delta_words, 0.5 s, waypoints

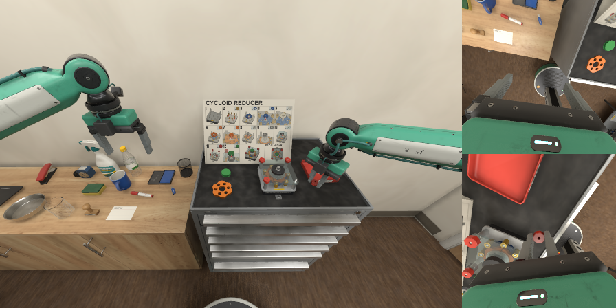R 312 444 369, -1 100 0, 61 1 -79, 23. L -310 291 366, 0 100 0, 100 0 1, 110. Base. Camera 528, 0 65 76, 100 0 0

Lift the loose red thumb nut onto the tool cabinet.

R right 36 down 56 near 5 cw 58 close 11 L left 1 tipaway 0 B500500500
